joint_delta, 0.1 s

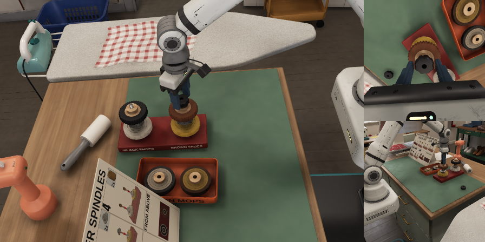R joints -4 34 91 0 55 -148, 641 41 176, 0 0 -100, 46 89 0, 47. Torso joints 600. Base. Camera 542 739 903, 10 -64 -76, -99 -3 -10

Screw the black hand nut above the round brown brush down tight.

R499500501500499501460 B500500500
